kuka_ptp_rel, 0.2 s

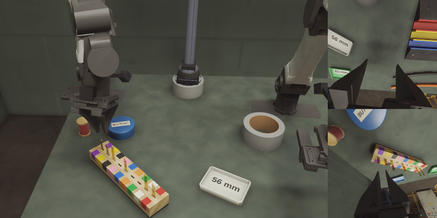R joints 26 -1 110 52 102 30, 346 -175 102, 38 -4 -92, 11 99 0, 17. L joints 1 26 74 81 88 -2, 399 294 116, -1 -3 -100, 5 100 -3, 75. Camera 906 45 583, -80 -11 -59, -14 99 0

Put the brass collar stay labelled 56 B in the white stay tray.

R: PTP_REL {A1 -0.48, A2 -0.28, A3 0.20, A4 -1.18, A5 -2.85, A6 -7.89}
